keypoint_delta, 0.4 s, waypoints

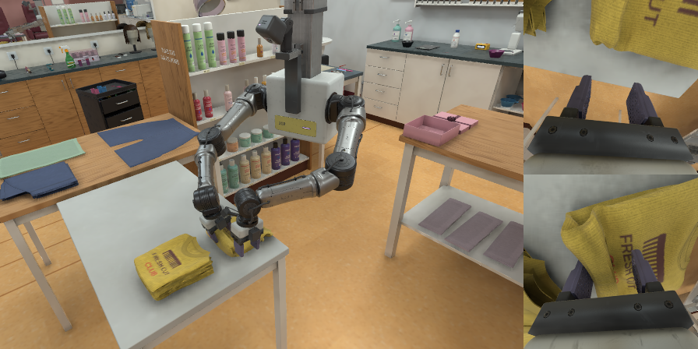R -189 792 938, 16 98 13, 77 -21 61, 57. L -86 759 819, -7 100 -6, 78 10 62, 53. Base. Camera 831, -3 51 86, 100 5 0

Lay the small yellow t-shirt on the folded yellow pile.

R512500485499500500499500500 L523488486495503498488495493 B500500500
